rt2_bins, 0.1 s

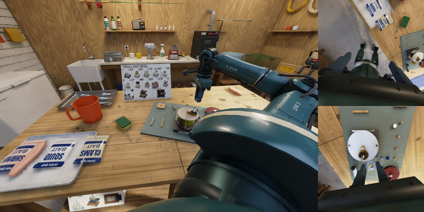R 268 -571 198, 1 0 -100, 68 -74 0, 29. L 352 20 513, 0 0 -100, 0 -100 0, 110. Base. Head -47 35. Camera 89 -65 492, 55 -60 -57, -74 -68 0

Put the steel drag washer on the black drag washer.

0 127 134 125 128 128 125 194 128 128 128 128 128 128 0 128 128 128 128 128
